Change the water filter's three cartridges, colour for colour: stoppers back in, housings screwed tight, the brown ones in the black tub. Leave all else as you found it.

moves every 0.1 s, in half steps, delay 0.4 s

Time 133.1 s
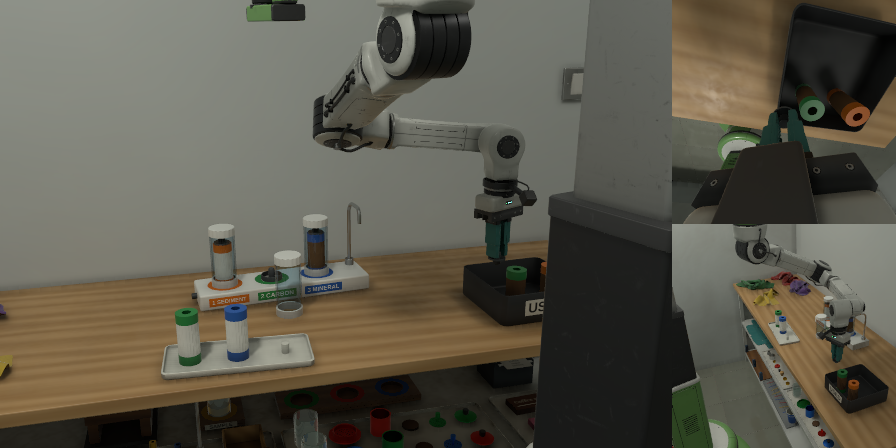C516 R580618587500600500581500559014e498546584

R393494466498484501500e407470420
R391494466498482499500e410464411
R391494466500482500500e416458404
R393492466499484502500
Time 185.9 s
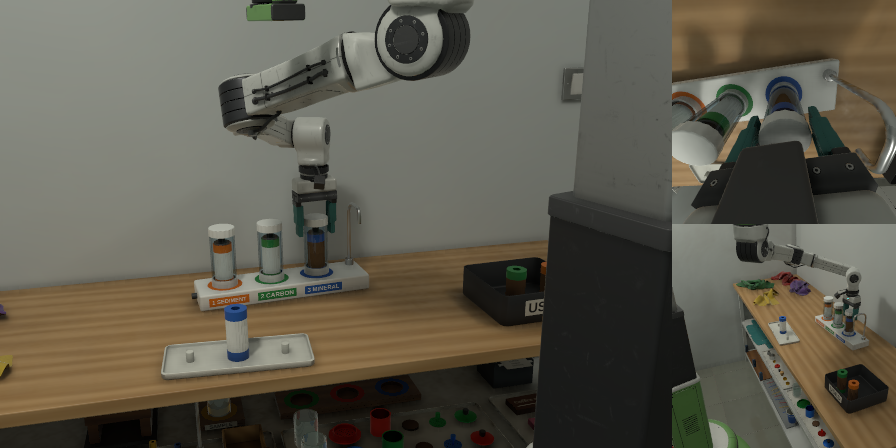C516 R486619634500600500597500525067e460535560

R502500501500612500500
R500498500500612500500e499488504
R500498500500610500500
R500500500500610500500
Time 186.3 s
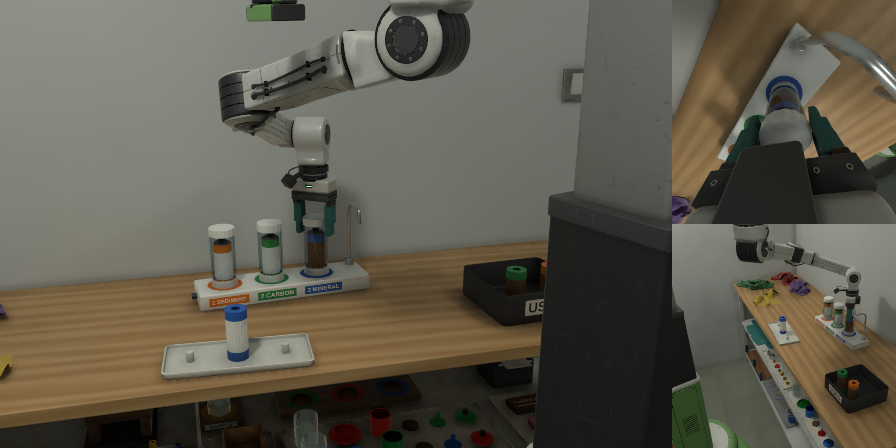C516 R486619634500600500589500455067e460533560

R500500500500612500500e499492502
R500500500500612500500
R500498500500612500500e499490502
R501500498500612500500
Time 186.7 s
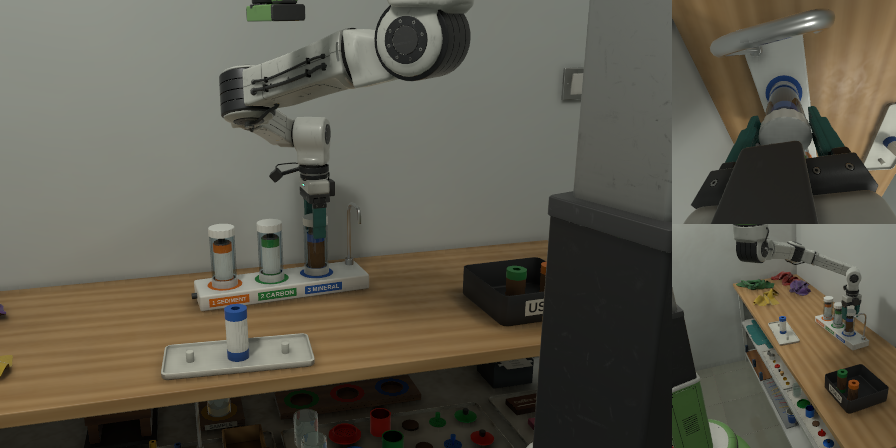C516 R486619634500600500518500402067e460531561

R500498500500612500500e499492502
R500500500501604498500
R500498500501566498500
R501500498500524500500
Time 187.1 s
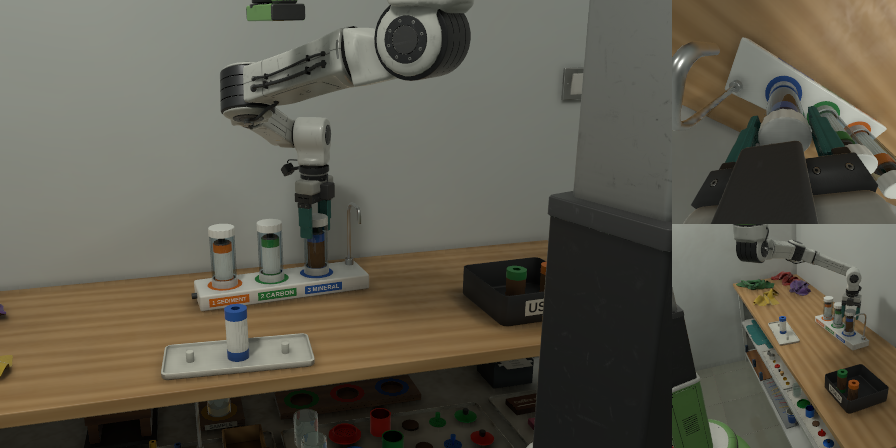C516 R486619634500600500440500420067e460530562

hold
R500500500
R500498500500500500460
R500498500500500500460
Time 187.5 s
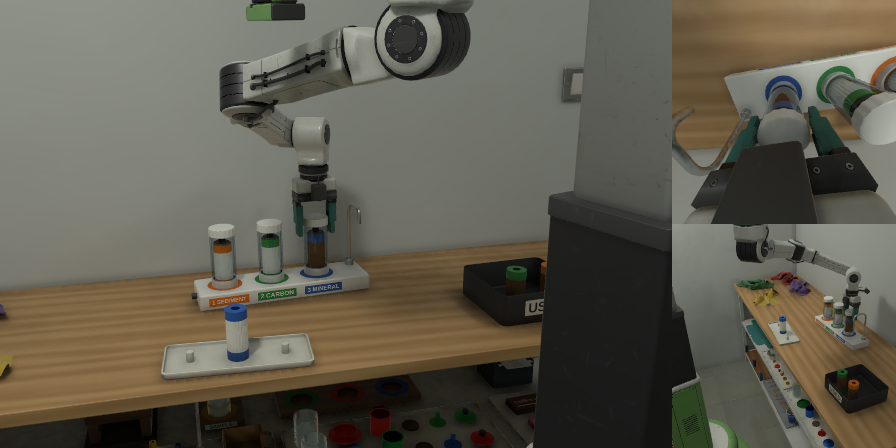C516 R486619634500600500405500468067e460529562

R500500500500500500460
R500500500
R500500500500500500460
R500500500500500500490
R500500500500492500490
R500500500500456500490e500498500
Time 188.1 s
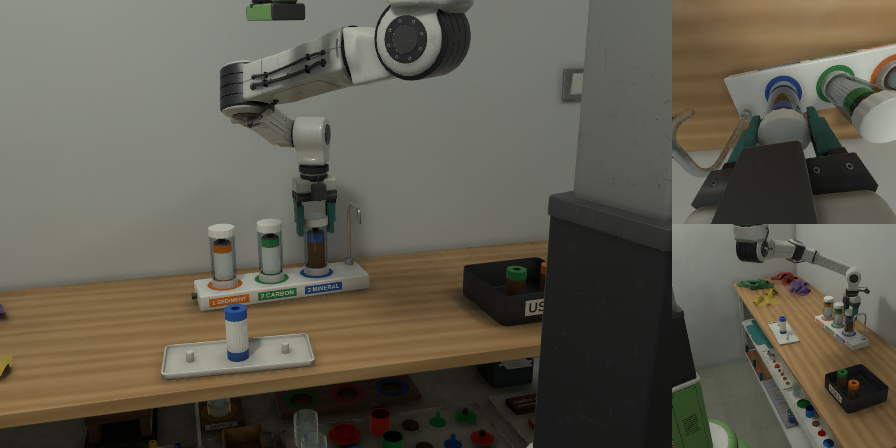C516 R486619634500600500405500469059e460529562

R500500500500416500500
R500500500500396500500e499502498
R500500500500392500500
R500500500500392500500
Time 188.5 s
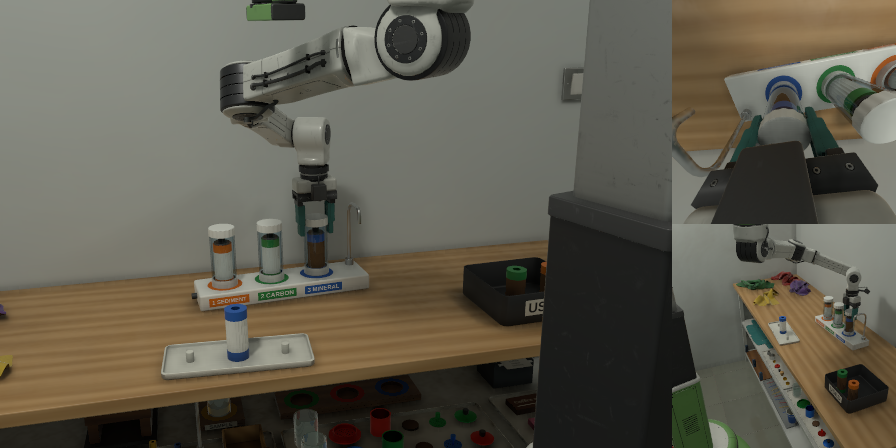C516 R486619634500600500405500468058e460530562

R500500500500392500500e501504498
R500500500500392500500
R500500500500394500500
R500500500500394500500e500502500
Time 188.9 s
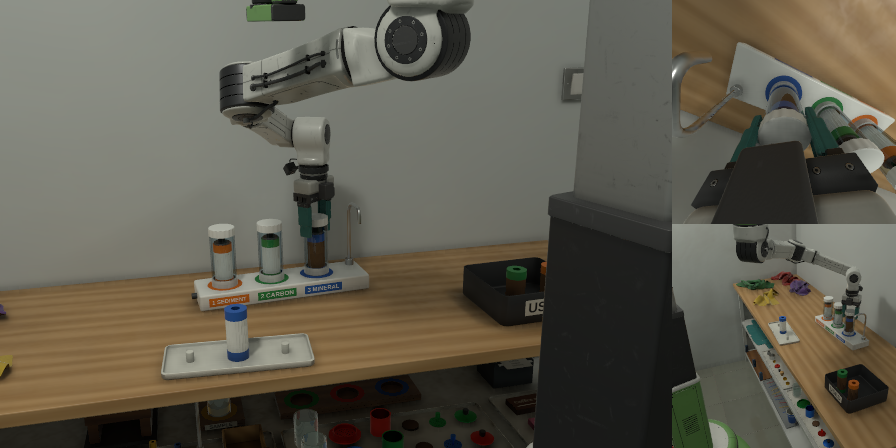C516 R486619634500600500449500414058e460530562

R500500500500392500500
R501500502500392500500
R501500502500392500500e502508499
R499500502500392500500
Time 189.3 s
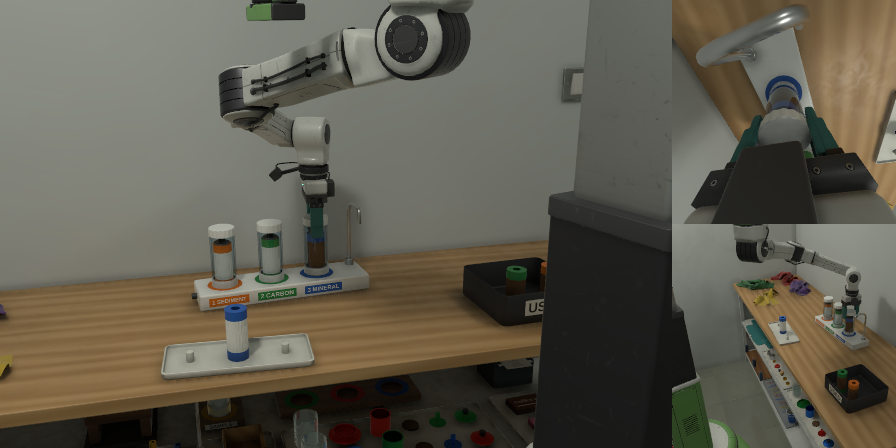C516 R486619633500600500515500401058e460532561

R499500502500392500500
R499500502500392500500e501510496
R499500502500392500500
R499500502500392500500e502506501
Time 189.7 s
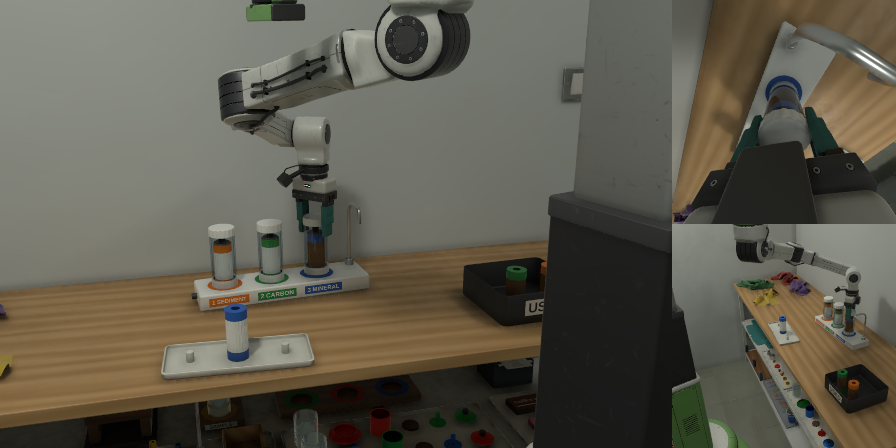C516 R486619633500600500586500450058e460532560

R499500502500392500500
R499500502500392500500e502508499
R498500501500392500500
R498500501500392500500
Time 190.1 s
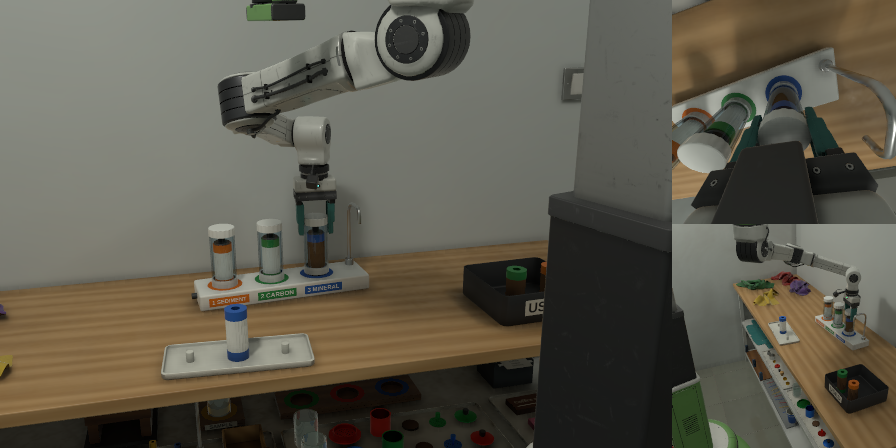C516 R486619633500600500597500526058e460535559

R498500501500392500500e501510496
R498500501500392500500
R498500501500398500500
R498500501500436500500e501506496
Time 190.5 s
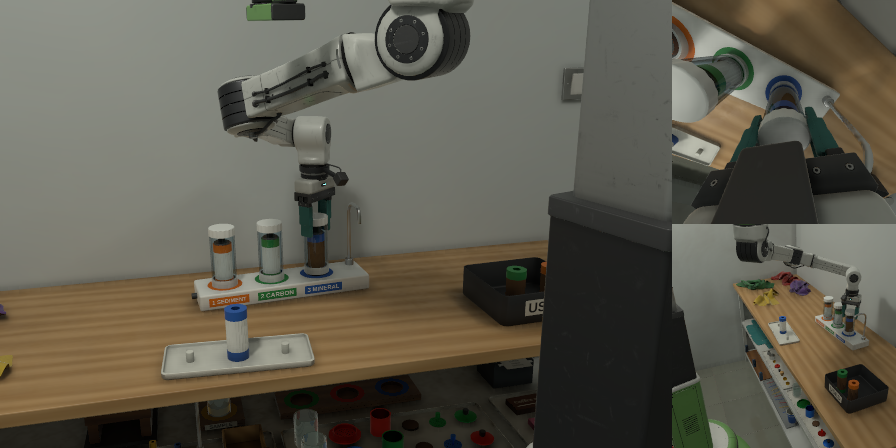C516 R487619633500600500549500587058e460536559

R498500499500476500500
hold
hold
R498500499500500500510
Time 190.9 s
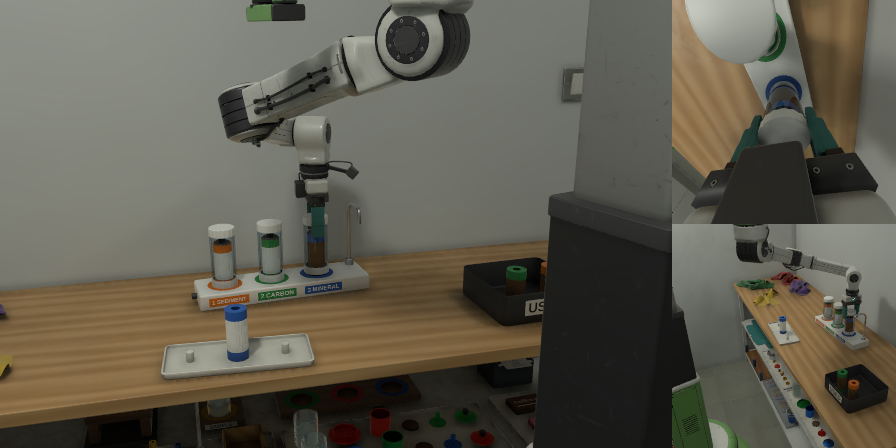C516 R487619634500600500482500598058e461539558

R498500499500500500509
hold
hold
hold
hold
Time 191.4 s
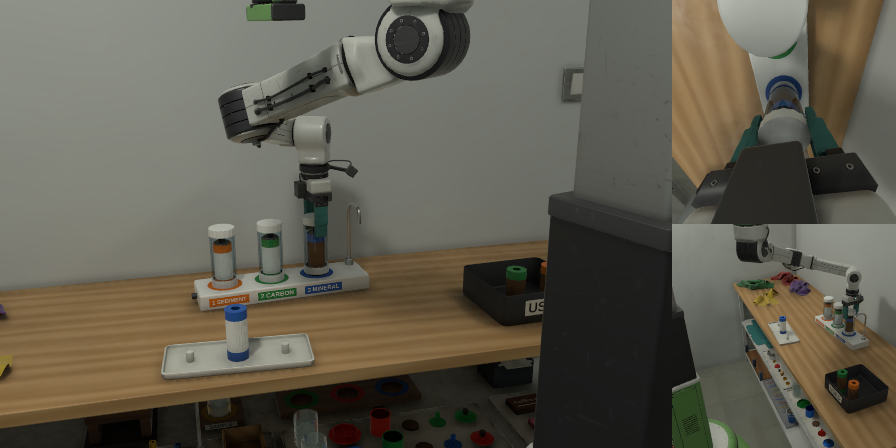C516 R487619634500600500464500593058e461539558

R500498500500508500500
R500498500500546500500
R500500500500586500500e499490504
R500500500500608500500
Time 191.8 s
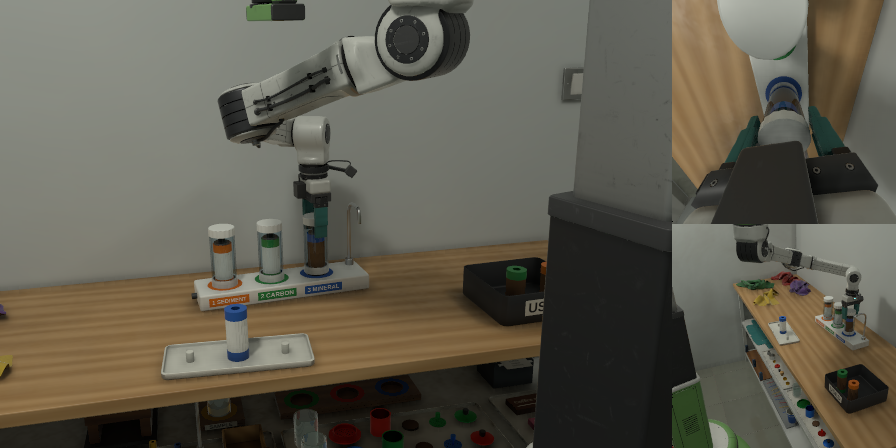C516 R486619634500600500464500593067e461539558

R500498500500612500500e498488506
R502498501500612500500
R500500500500612500500e498486506
R500500500500612500500
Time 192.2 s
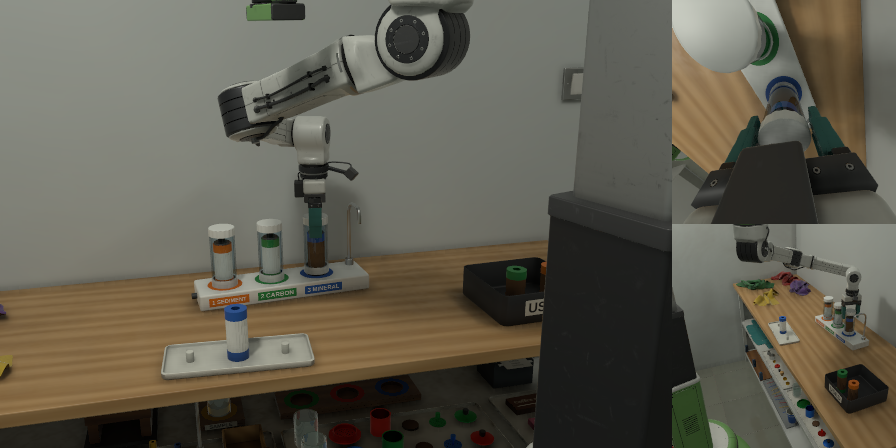C516 R486619634500600500505500600067e460538558

R500498500500612500500e498486506
R501500498500612500500
R500498500500612500500
R500500500500612500500e499490504
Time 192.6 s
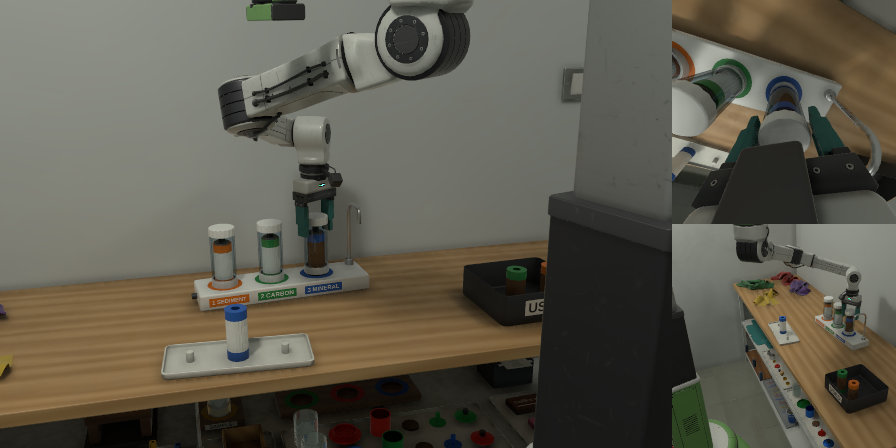C516 R486619634500600500577500564067e460536559

R500500500500610500500
R500498500500610500500
R502498499500612500500e500488506
R502500499500612500500
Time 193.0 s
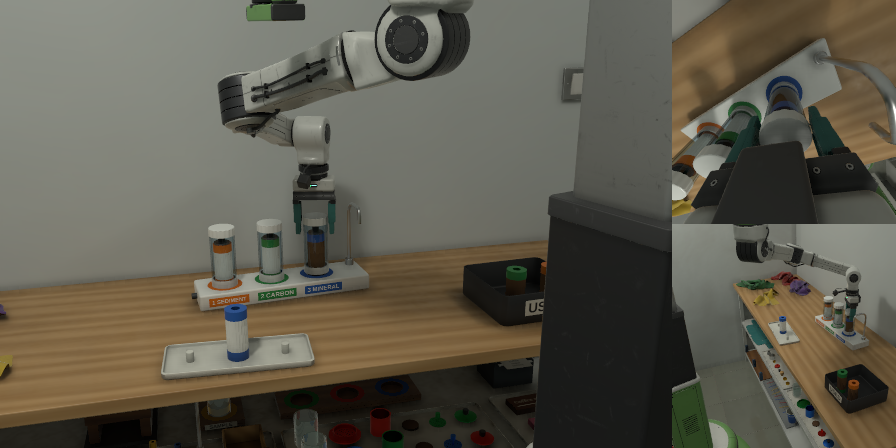C516 R486619634500600500599500486067e460534560

R500500500500612500500
R500500500500612500500e499494502
R500498500500612500500
R500498500500612500500e501492504
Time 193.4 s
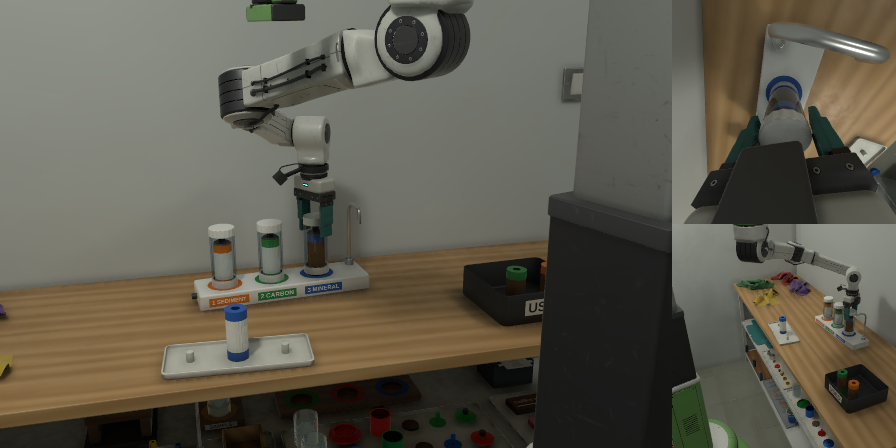C516 R486619634500600500558500418067e460532561

R498500499500612500500
R500500500500612500500e499492502
R501500498500604500500
R500498500500566500500
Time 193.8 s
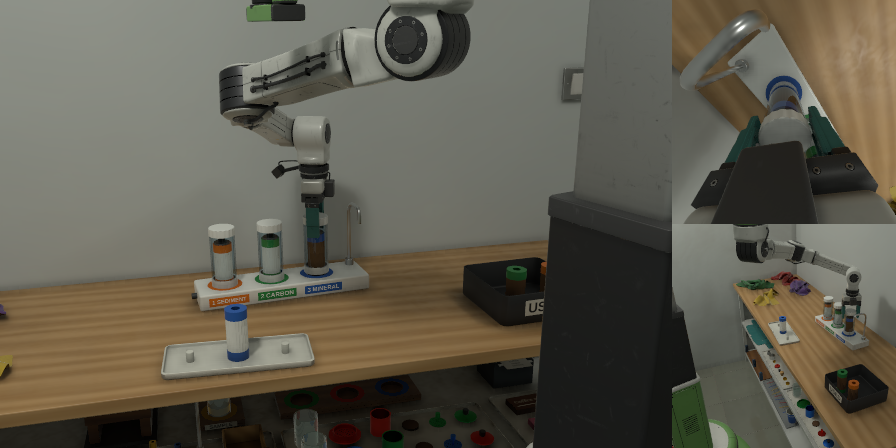C516 R486619634500600500479500402067e460530561

hold
hold
R502500501500500500500
hold
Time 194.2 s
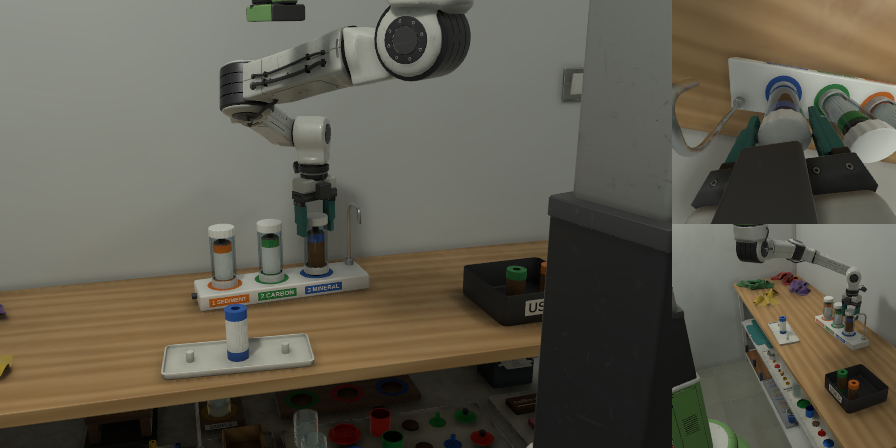C516 R486619634500600500421500439067e460529562

R501498498500500500460
R501498498500500500460
R500500500500500500460
R500500500
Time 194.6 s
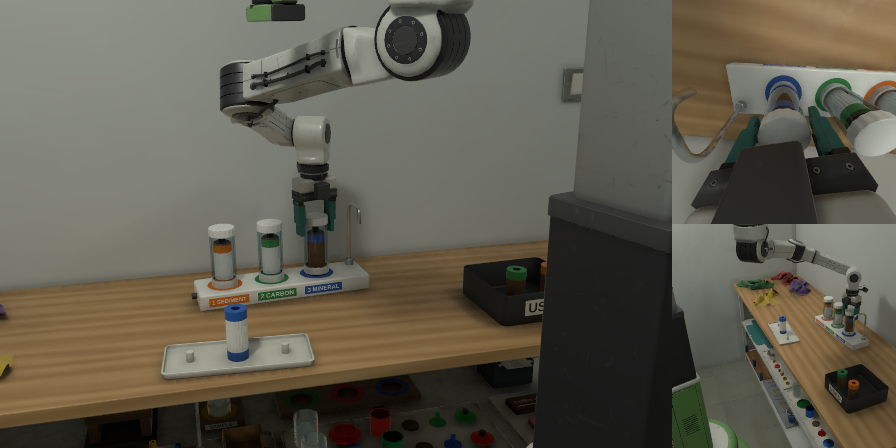C516 R486619634500600500415500448067e460529562

hold
R500498500500500500460
R500498500500500500490
R500498500500500500490
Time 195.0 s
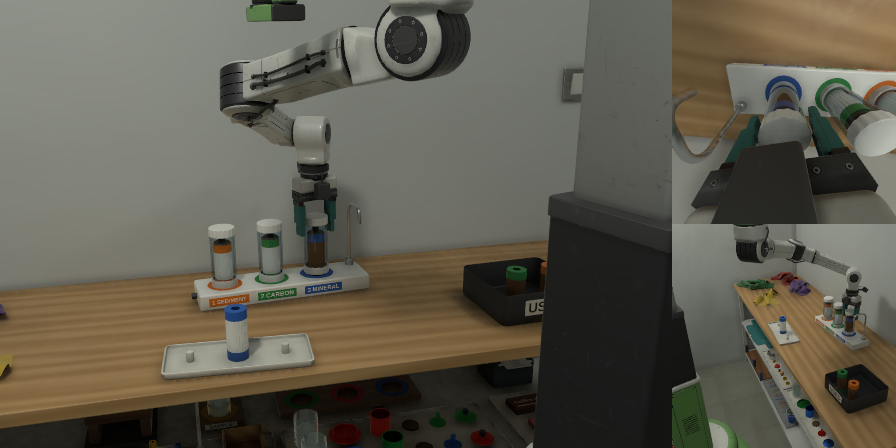C516 R486619634500600500415500448067e460529562

R500498500500492500490
R500498500500456500500e500498500
R500498500500416500500
R500498500500396500500e499504496
R500498500502392501500
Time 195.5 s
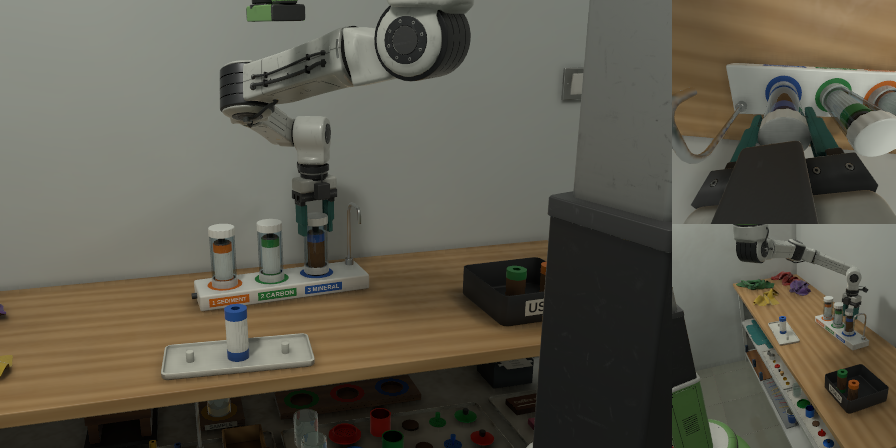C516 R486619634500600500415500448058e460529562

R500498500502392501500e499502498
R500498500500392500500
R500498500500392500500e499502498
R500498500500392500500
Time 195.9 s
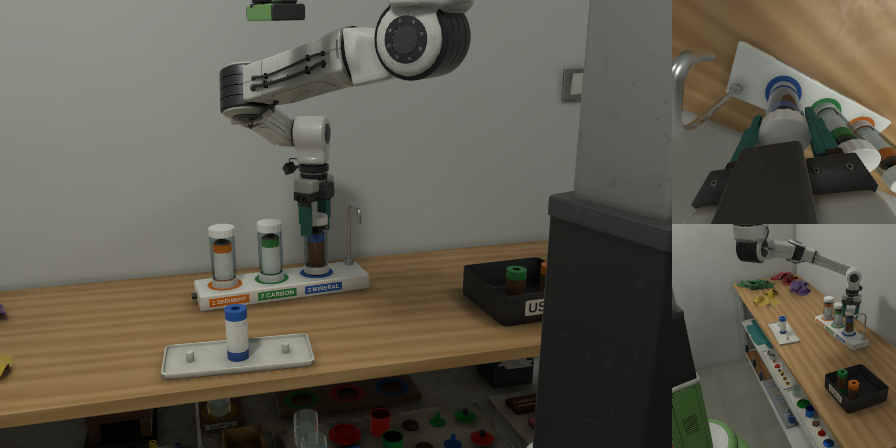C516 R486619634500600499451500413058e460530562

R499498502500394500500
R499498502500394500500e501504498
R499498502499392502500
R499498502499392502500
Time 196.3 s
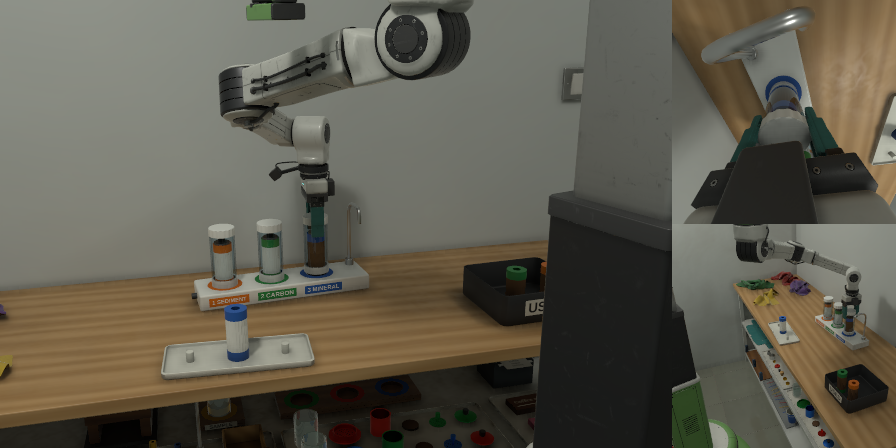C516 R486619633500600500528500404058e460531561

R499498502500392500500e501506498
R499498502500392500500
R499498502500392500500
R499498502500392500500e501506498
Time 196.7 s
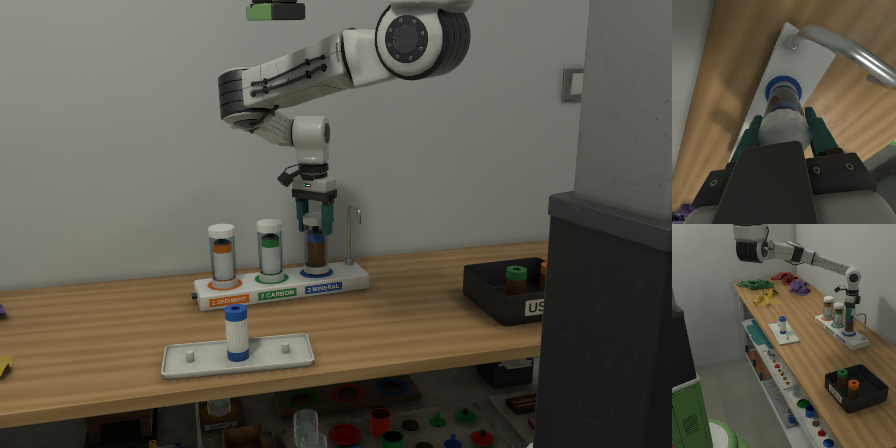C516 R486619633500600500588500452058e460532560

R499498502500392500500
R498498501500392500500
R498498501500392500500e502506501
R498498501500392500500
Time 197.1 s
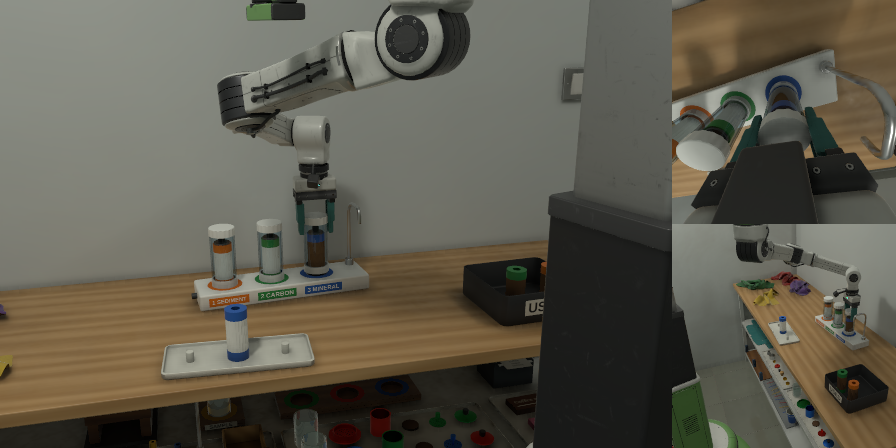C516 R486619633500600500596500529058e460534559

R498498501500392500500
R498498501498392499500e503512497
R498498501498392499500
R498498499500398500500e502510499
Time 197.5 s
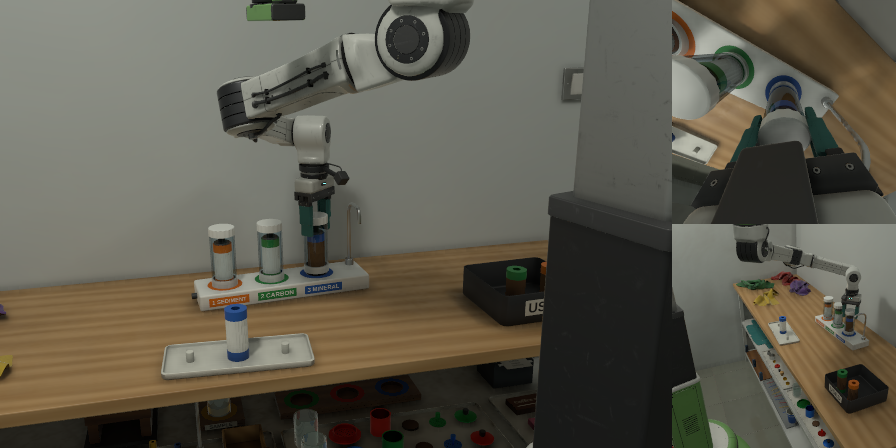C516 R486618633500600500546500589058e460536559

R498498499500436500500
R498498499500476500500
hold
hold
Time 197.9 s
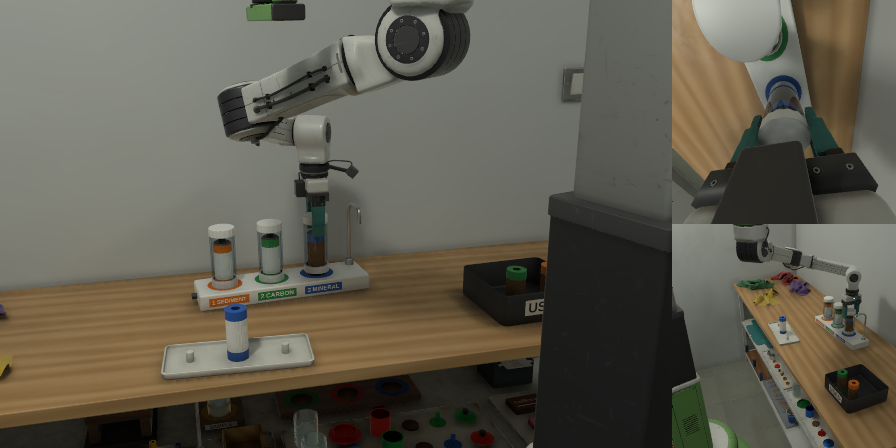C516 R486618634500600500479500598058e460538558

R498498499500500500510
R498498499500500500509
hold
hold
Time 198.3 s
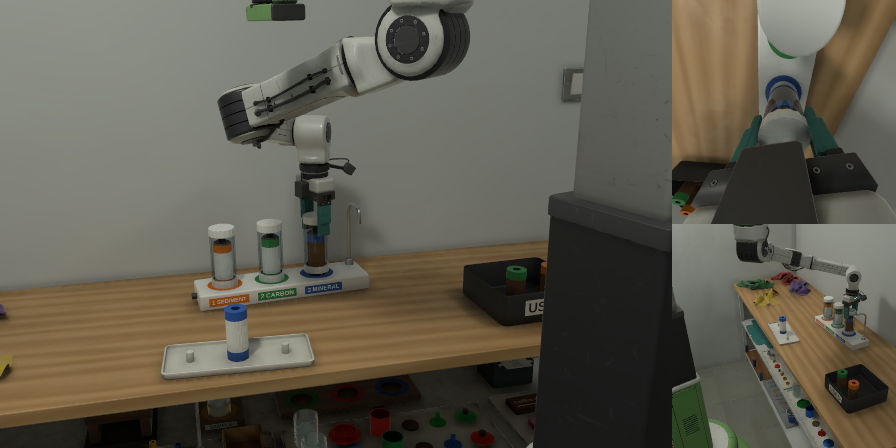C516 R486618634500600500444499583058e461539558

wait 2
R502500501498508499500
R502500501498546499500
R500500500500588500500e497488503
R501500498501608498500
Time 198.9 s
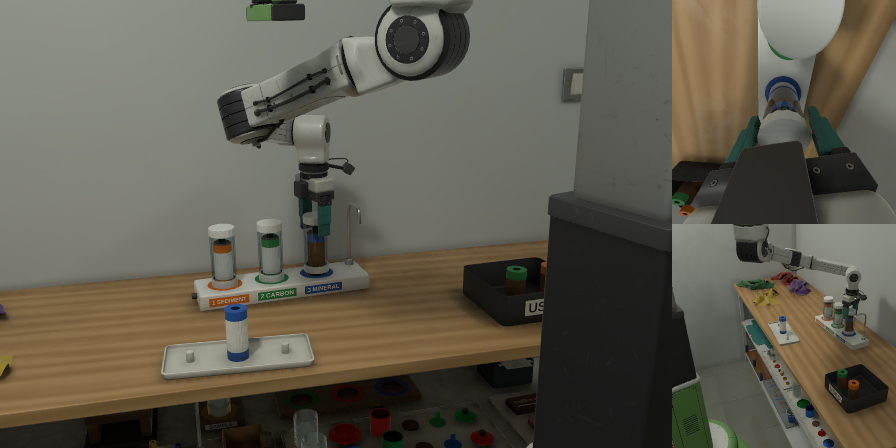C516 R486618634499600500443499582067e460539557

R501500498500610500500e497486503
R500498500500610500500
R500498500500612500500e498486506
R500500500500612500500
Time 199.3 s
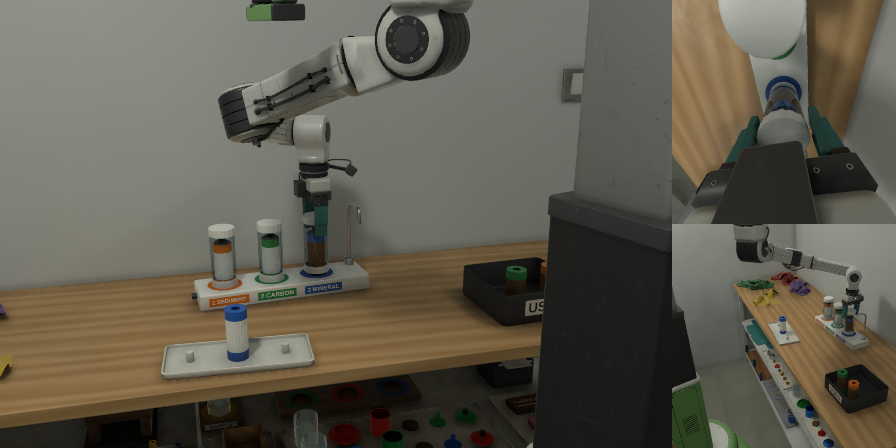C516 R486618634500600500473500596067e460538558

R500498500500612500500e499490504
R500500500500612500500
R500500500500612500500e499488504
R501500498500612500500
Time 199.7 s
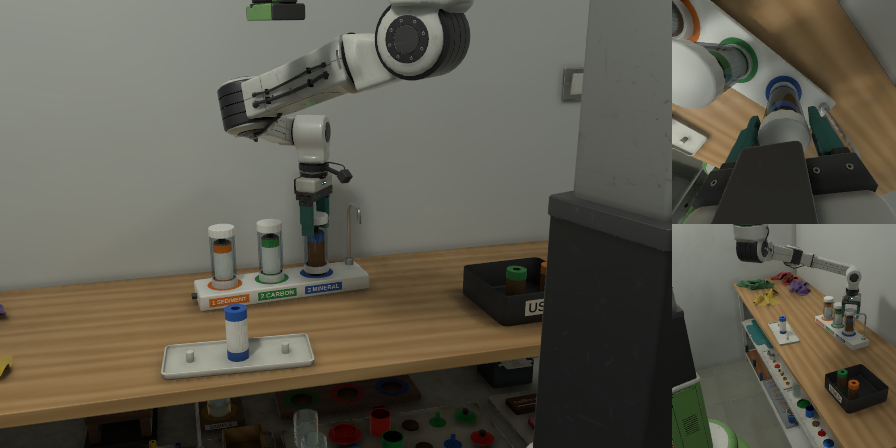C516 R486618634500600500552500586067e460536559

R500498500500612500500e499488504
R500500500500612500500
R500498500500612500500e499490504
R502500499500612500500
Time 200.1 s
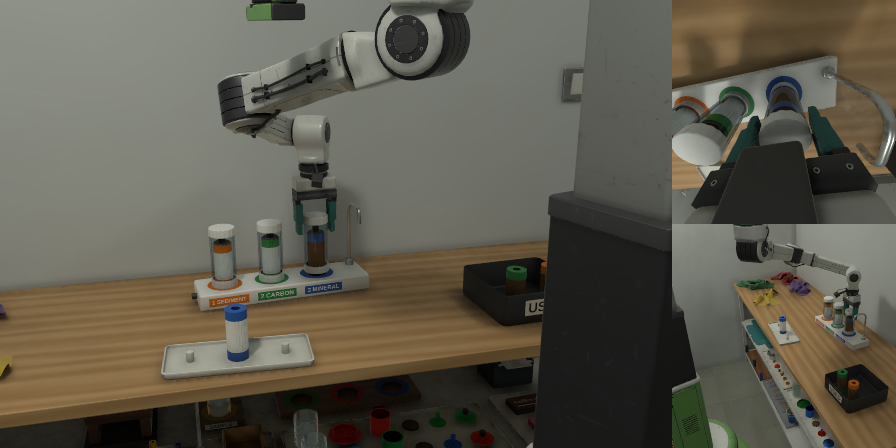C516 R486618634500600500598500520067e460534560

R500498500500612500500e500488506
R500498500500612500500
R500498500500612500500
R501500498500612500500e499496502
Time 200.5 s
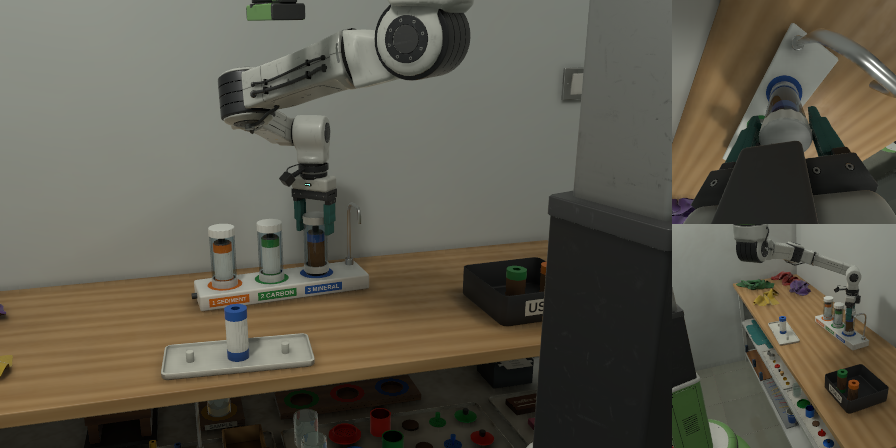C516 R486618634500600500581500441067e460532560

R500500500500610500500
R500500500500612500500e499492502
R500500500500604500500
R500498500500566500500
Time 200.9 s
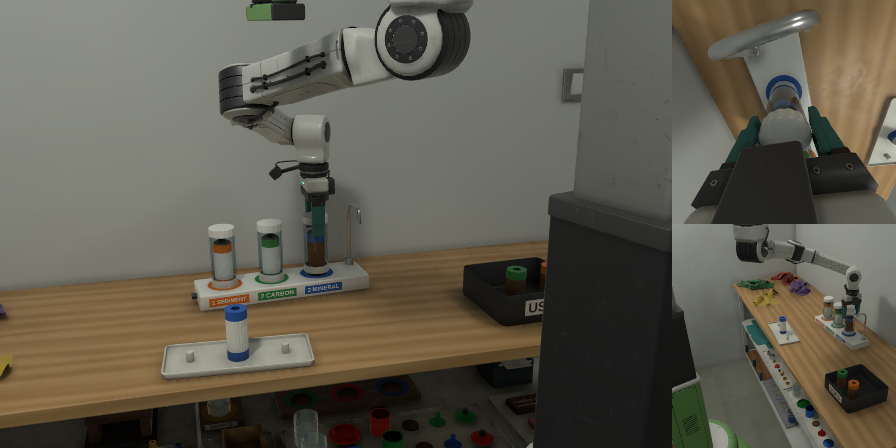C516 R486618634500600500512500401067e460530561

hold
R500500500500504500500
hold
hold
